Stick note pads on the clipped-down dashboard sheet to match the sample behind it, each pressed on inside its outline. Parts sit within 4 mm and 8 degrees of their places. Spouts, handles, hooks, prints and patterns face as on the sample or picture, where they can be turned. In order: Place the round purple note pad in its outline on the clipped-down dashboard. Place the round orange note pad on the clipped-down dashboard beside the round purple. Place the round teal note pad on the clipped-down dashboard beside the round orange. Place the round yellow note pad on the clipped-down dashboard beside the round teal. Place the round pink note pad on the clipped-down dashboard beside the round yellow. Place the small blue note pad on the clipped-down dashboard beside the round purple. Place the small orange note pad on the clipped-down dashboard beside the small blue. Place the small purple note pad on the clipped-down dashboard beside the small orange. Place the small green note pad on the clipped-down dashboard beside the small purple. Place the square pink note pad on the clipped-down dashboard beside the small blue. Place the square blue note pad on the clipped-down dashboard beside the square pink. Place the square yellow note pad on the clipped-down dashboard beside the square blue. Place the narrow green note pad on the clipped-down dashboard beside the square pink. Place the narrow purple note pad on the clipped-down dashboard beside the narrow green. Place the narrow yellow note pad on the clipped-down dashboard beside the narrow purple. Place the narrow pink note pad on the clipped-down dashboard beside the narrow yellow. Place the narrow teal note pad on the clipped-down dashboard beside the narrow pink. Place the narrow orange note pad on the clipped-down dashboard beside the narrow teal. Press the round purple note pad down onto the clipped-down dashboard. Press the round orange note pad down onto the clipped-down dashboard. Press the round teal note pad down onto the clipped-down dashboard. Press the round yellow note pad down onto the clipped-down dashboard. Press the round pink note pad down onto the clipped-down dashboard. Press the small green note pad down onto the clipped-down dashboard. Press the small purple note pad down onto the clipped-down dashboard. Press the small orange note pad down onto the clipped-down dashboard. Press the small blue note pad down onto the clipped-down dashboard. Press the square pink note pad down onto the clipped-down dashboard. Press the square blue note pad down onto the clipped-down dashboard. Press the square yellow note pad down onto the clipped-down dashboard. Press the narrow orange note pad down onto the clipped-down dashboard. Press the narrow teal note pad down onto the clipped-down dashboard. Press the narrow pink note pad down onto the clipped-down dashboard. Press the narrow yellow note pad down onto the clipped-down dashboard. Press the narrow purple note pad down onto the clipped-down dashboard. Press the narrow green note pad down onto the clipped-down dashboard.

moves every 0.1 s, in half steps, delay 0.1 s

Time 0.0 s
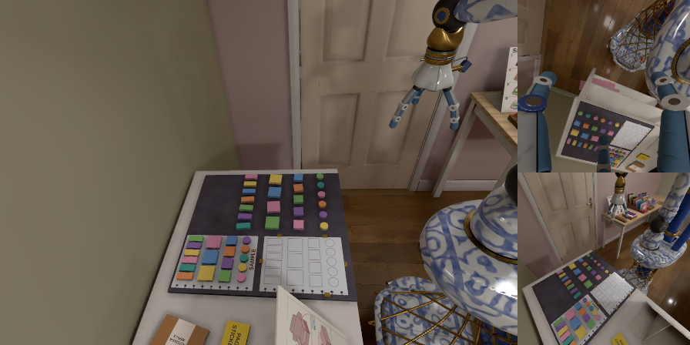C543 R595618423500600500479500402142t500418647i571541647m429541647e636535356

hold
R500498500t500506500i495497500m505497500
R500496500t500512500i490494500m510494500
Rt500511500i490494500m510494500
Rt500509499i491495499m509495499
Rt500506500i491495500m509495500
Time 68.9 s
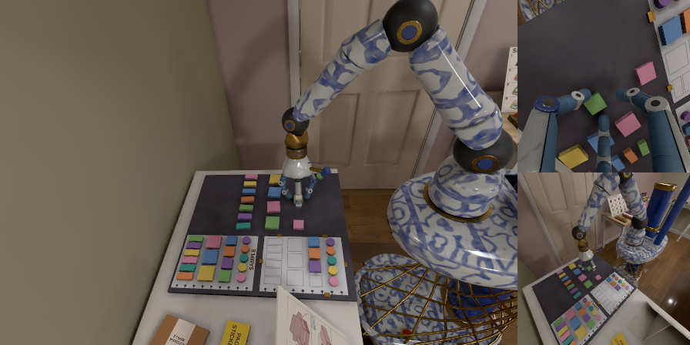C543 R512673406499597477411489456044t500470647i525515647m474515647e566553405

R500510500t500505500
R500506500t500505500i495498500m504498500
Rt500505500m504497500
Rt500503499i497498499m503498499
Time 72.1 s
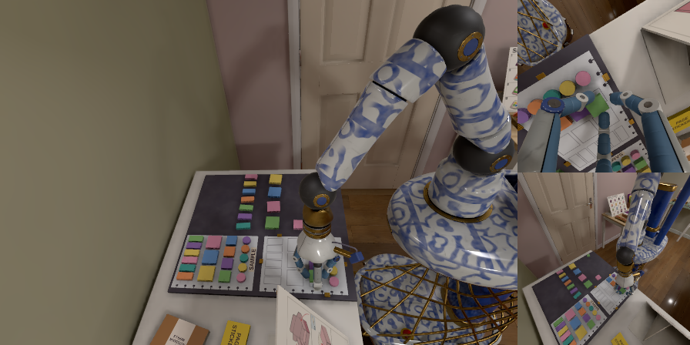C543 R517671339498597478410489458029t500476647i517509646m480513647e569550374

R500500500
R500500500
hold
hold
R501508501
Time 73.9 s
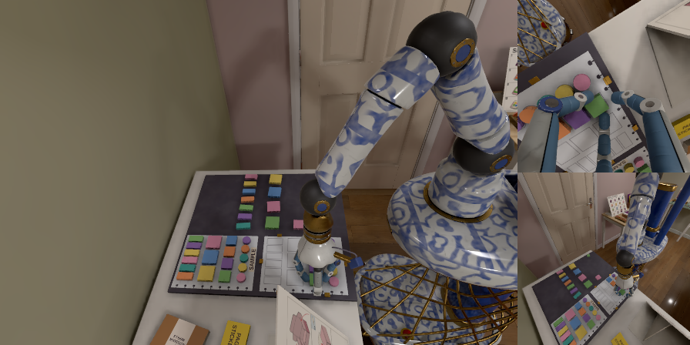C543 R517675339498597478410489459033t500474646i519511646m478514647e566551374

R497492500m500499500
R496486502t500501500i503502500
R496480502t500499500i505503501m499501500
R496480504t500493500i509506501m493504500
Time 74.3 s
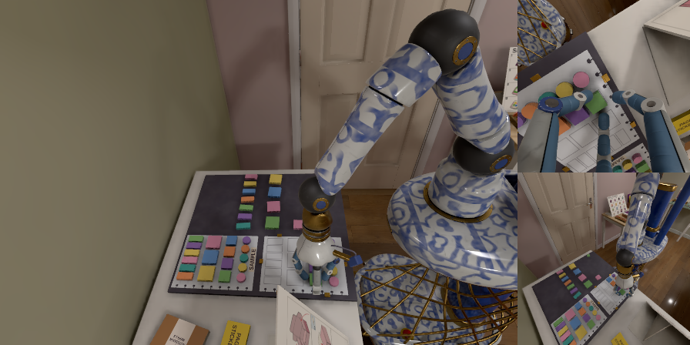C543 R516672339498597478410489459035t500473647i521512646m477514647e567551374

R496484510t500490500i510506501m491505500
R491488524500498500500
R484490540i504502500
R475492562500498500500
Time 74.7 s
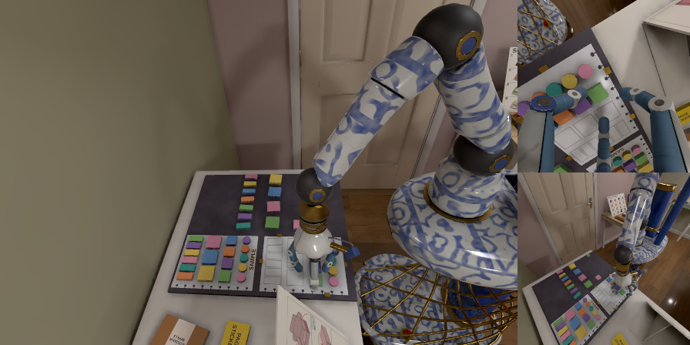C543 R515670342498597478410489458054t500464647i530517647m470518647e569549376

R468494577501496499500
R464496590
R463498594503498500500
R463500597501496501500
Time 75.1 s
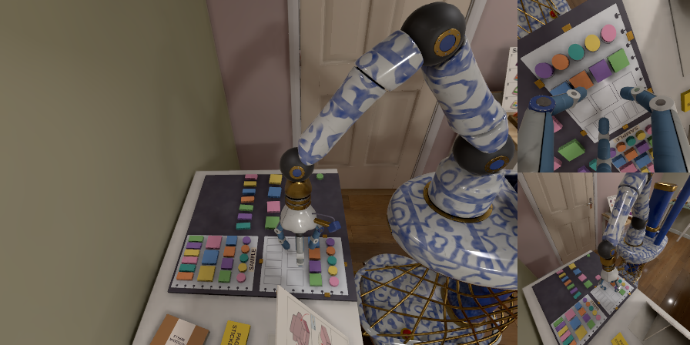C543 R508668360499598478411489456057t500463647i531518647m468519647e566550383

R462500599
R462500599503498500500
R463504597503498500500
R466506589503496500500
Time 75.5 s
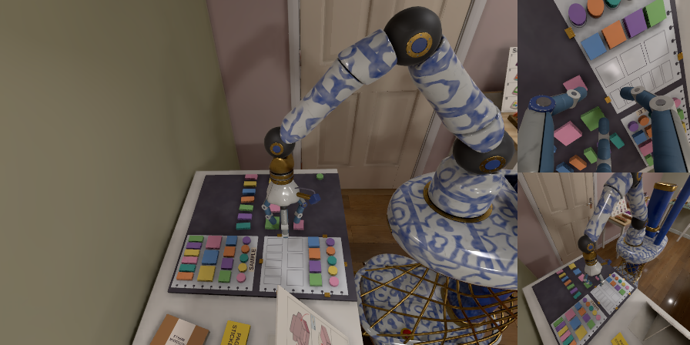C543 R500668378499598479412489454057t500463647i531518647m468519647e562554392

R470506581
R476506563501498501500
R483506544501498501500
R489504526
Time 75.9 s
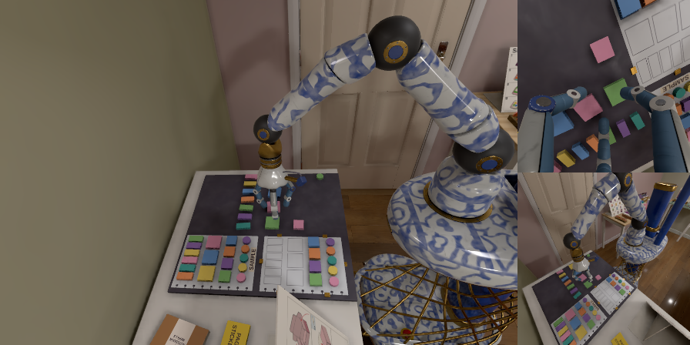C543 R493670397500598480413490452057t500463647i531518647m468519647e558559399

R495504514
R497502506
hold
R500500500
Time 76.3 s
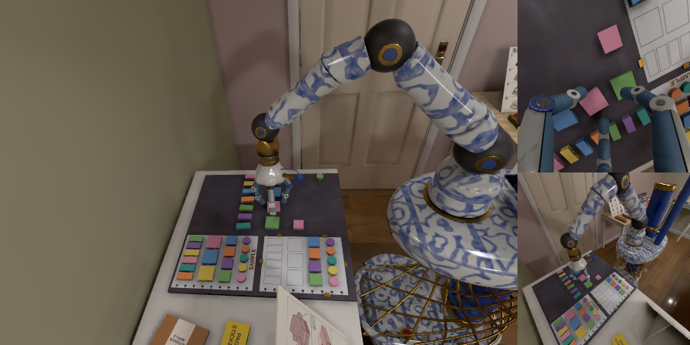C543 R492670399500598480413490451057t500463647i531518647m468519647e556560401

hold
hold
R500506500500502500500
R499514499
R499518499500502500500
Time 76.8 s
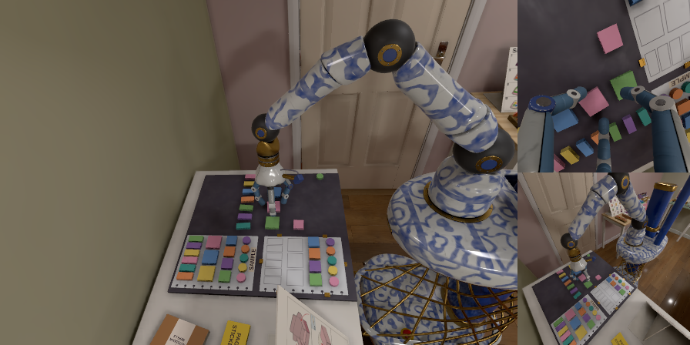C543 R492671400500598480413490452057t500463647i531518647m468519647e556560401

R500518500t500504500i497498500m502498500
R500514500t500506500i495497500m504497500
R500510500t500506500m504497500
Rt500505500i495497500m504498500
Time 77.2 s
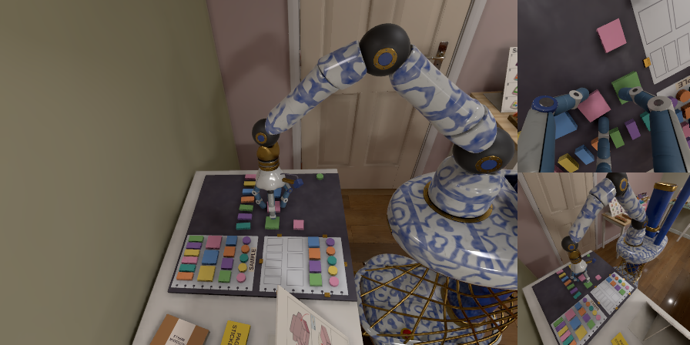C543 R492675399500598480413490453050t500467647i528516647m471517647e554562401

Rm504498500
Rt500503499i498499499m502499499
hold
Rt500504499i498499499m503498499
R499502499
R499500499
R499496499
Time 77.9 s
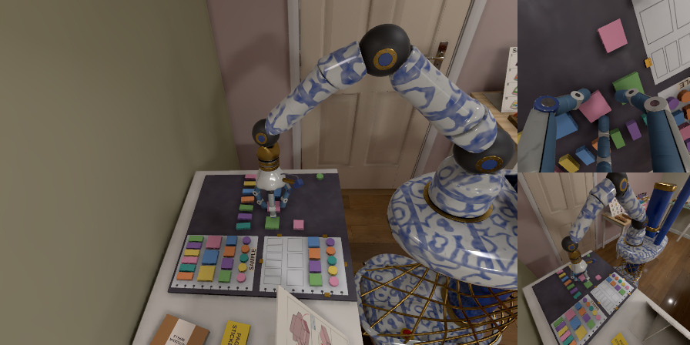C543 R492675400500598480412490453043t500469647i523513646m473516646e554562401

R499492499
R501482499
R503476494500502500500
R508476483
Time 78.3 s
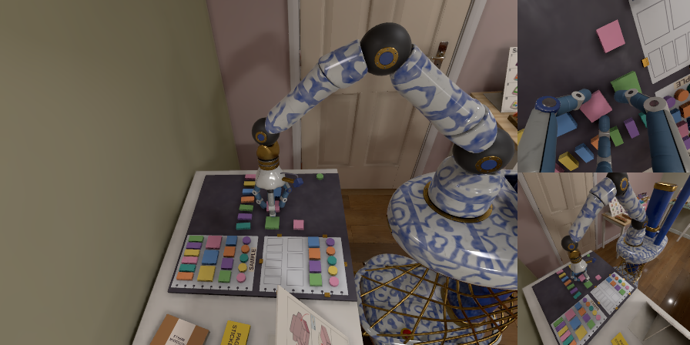C543 R492673399499598480413490453042t500470647i523513646m474516646e555561401

R513482469500502500500
R520486447
R528490430499502499500
R533494418499504499500
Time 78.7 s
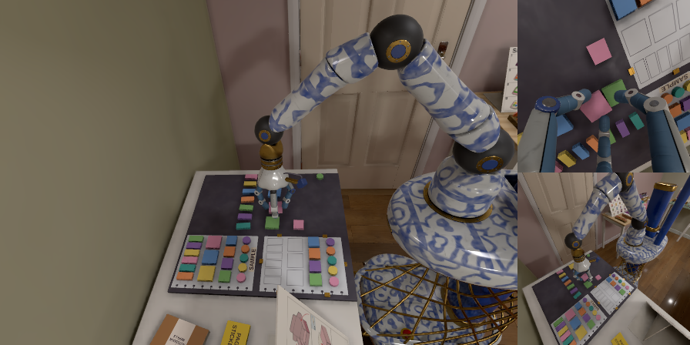C543 R494669393499598480412490454042t500470647i523513646m474516646e559557397

R534500414500504500500
R532504417500504500500
R528506427
R521506446500502500500
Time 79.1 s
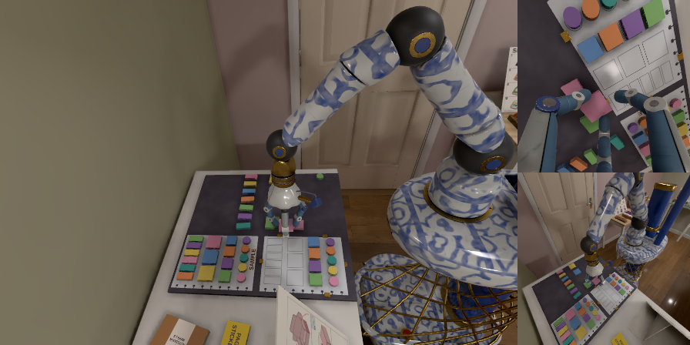C543 R502669375499598480411490456042t500470647i523513646m474516646e563553390

R516506460500502500500
R511506474
R504504487
R503502494
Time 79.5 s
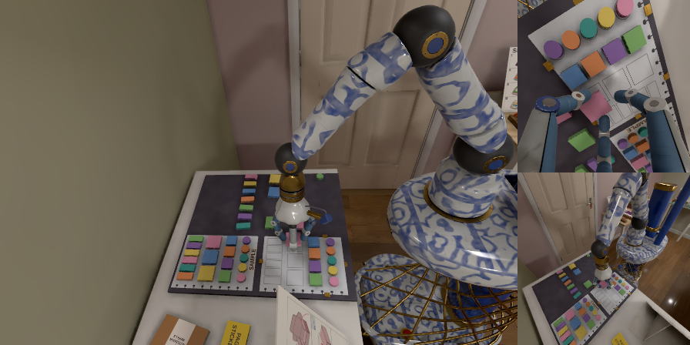C543 R505670366498598481410490458042t500470647i523513646m474516646e564552385

hold
hold
hold
R500502500
hold
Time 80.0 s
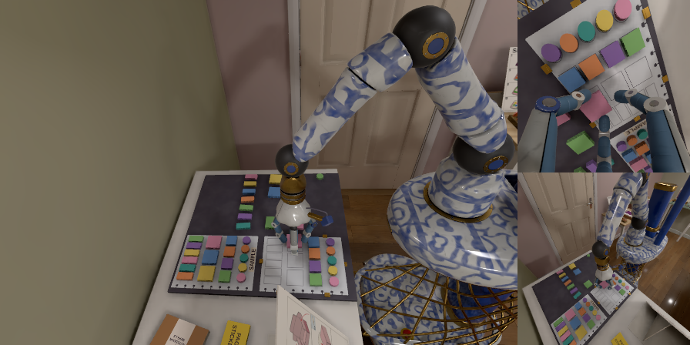C543 R506671365499598480410490458042t500470647i523513646m474516646e564552385

R500500500
hold
R500500500500502500500
R501506501500504500500
R501514501500506500500m501497499
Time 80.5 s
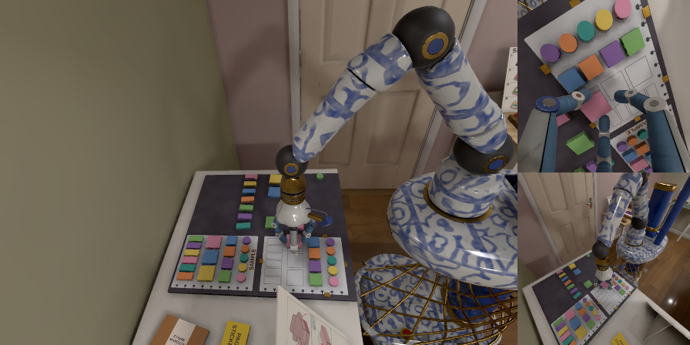C543 R506671365498598480410490458042t500470647i523513646m474516646e564552385

R501516501
R500514500
R500510500
R500508500t500502500m501498500
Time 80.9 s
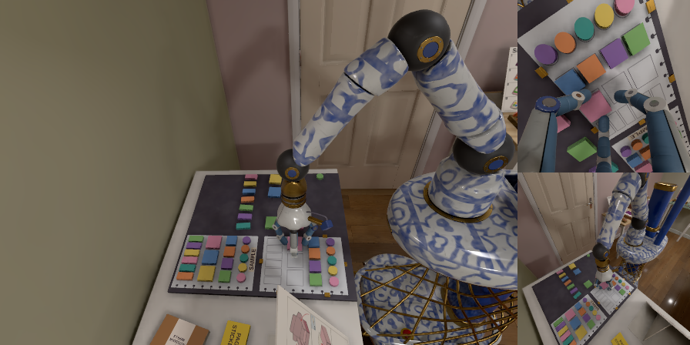C543 R506674365498598480409490460042t500470647i523513646m473516646e562553385

R500502500t500501500m501499500
Rt500499500i501500500m499500500
R500500500t500498500i501501500m499500500
Rt500497500i502501500m498501500
Ri502501500
Rt500498500
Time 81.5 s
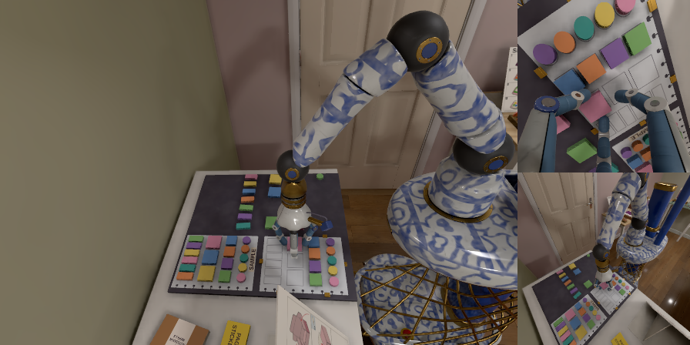C543 R506675365498598481409490460044t500470647i523513646m472517647e562553385

R500498500t500498500
R497496500
R497492500i502501500
R497486500i503502500m501499500
R496480502t500498500i505503501m499500500
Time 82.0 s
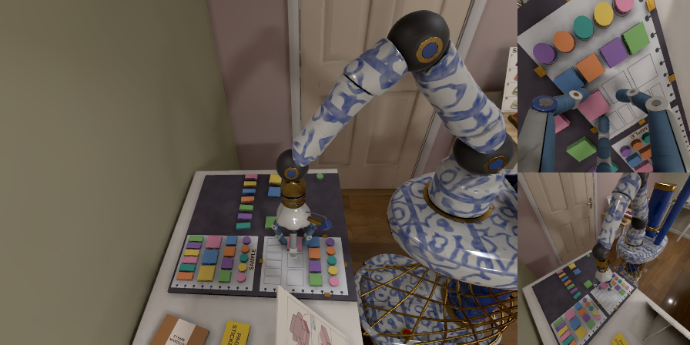C543 R505674365498598480409490460048t500467647i525514646m471517647e562553385

R496480504t500497500i505503501m498501500
R496484510t500497500e507494498
R494488524500502500500m498501500e504496504
R490490540e500498514
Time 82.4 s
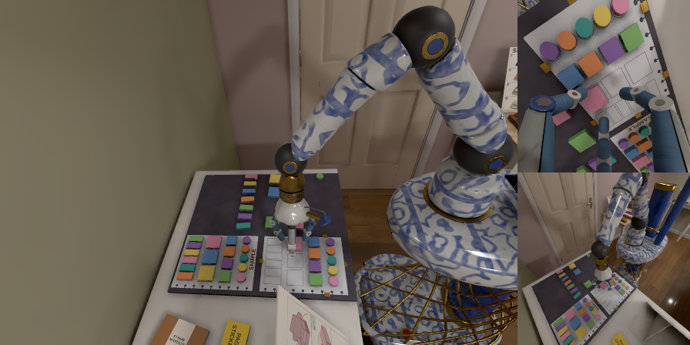C543 R505670366498598480409490461054t500465647i530517647m470518647e564552385

R485492563e498502526
R482494580500502500500e494506533
R480496591
R478498595500502500500
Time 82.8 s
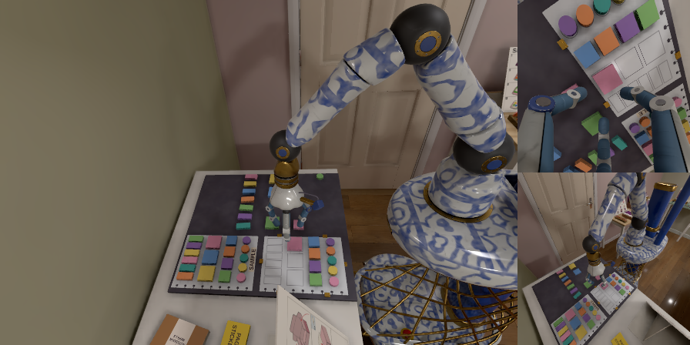C543 R502668378497598480408490462056t500463647i531518647m469518647e564552390

R477502597500502500500
R477504597500502500500
R480504591500502500500
R482506580
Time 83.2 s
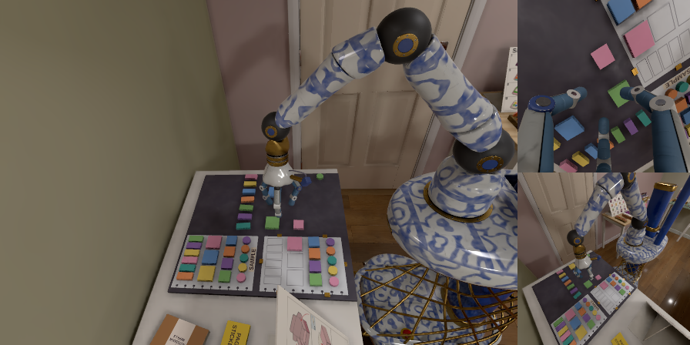C543 R497668396497598480408490463057t500463647i531518647m469518647e560556399

R486506561501502501500
R488506544
R494504527500502500500
R496504516
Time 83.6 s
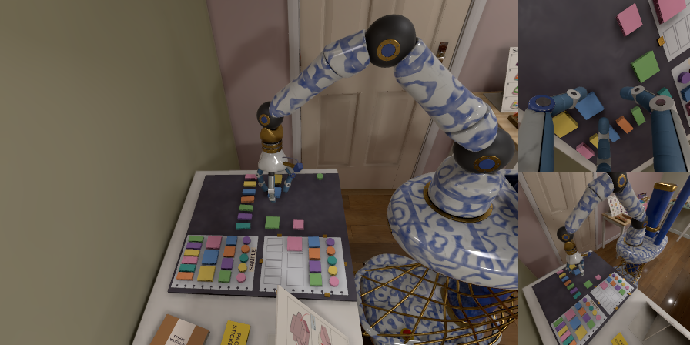C543 R493670413497598480407490464057t500463647i531518647m468518647e558560406

hold
hold
R500500500
hold
hold
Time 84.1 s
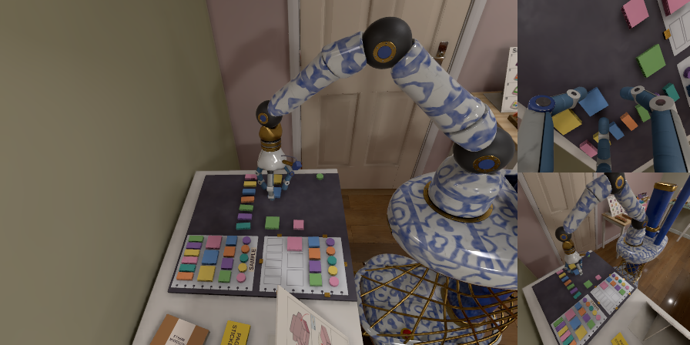C543 R493670415497598480407490465057t500463647i531518647m468518647e557561407

hold
R499508499500502500500
R497516500
R499518499
R500516500t500503500i497498500m502498500
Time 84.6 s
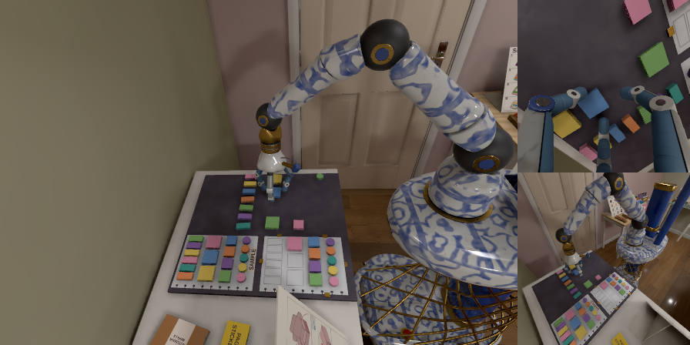C543 R492673415497598480407490466057t500463647i531518647m468518647e556562407

R500512500t500505500i495497500m504497500
R500510500t500505500
Rt500505500i495498500m504498500
Rt500505500m504498500
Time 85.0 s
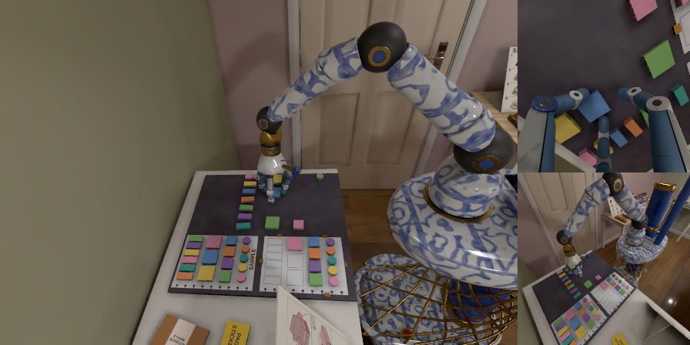C543 R492675415497598480407490466048t500468647i527515647m471517647e555563408

Rt500502500m501499500
R499504499t500503499i498498499m502499499
Ri497498499m503498499
R499502499
R499500499
R499496499
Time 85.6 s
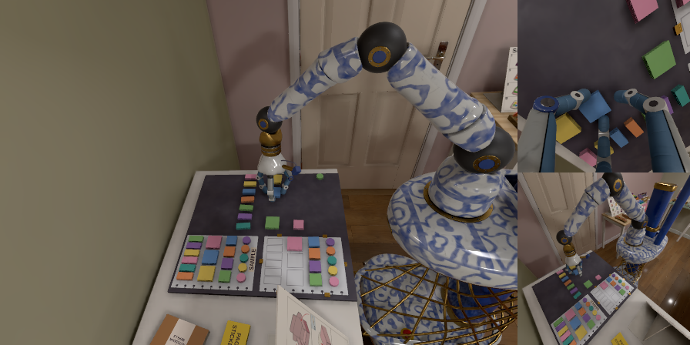C543 R493675415497598480407490466042t500469647i522513646m473515646e555563407

R499492499
R501482499
R503476494
R505476480
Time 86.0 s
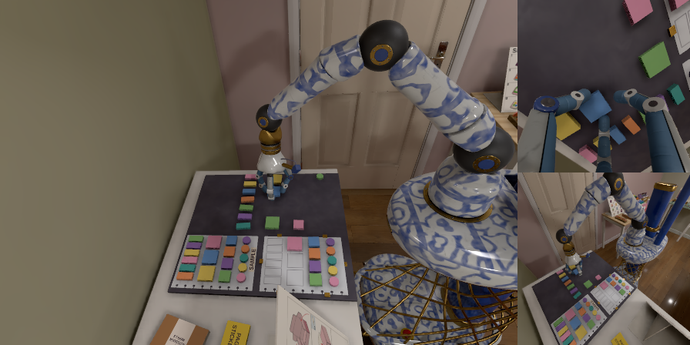C543 R493672415497598480407490466041t500470646i522513646m474516646e556562407

R506480462500498500500
R511486439500496500500
R515490420
R519494408500496500500
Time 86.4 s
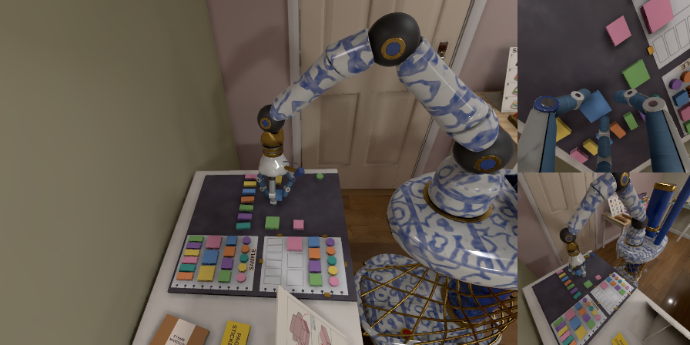C543 R494669405497598480407490464041t500470646i522513646m474516646e559558403

R520496400
R520498398500496500500
R520498398
R520500398499496499500
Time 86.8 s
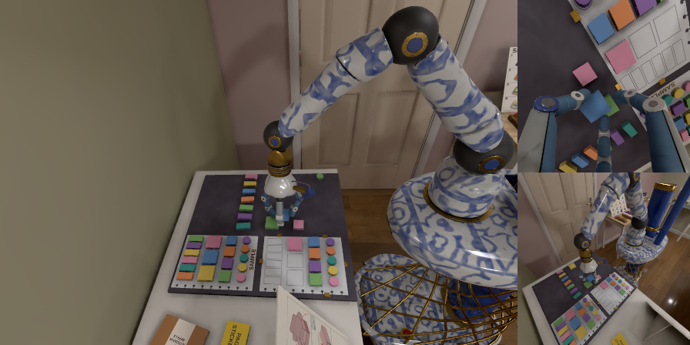C543 R499668383497598480408490462041t500470646i522513646m474516646e562554394

R519504399
R517506406500496500500
R516506416
R512506435
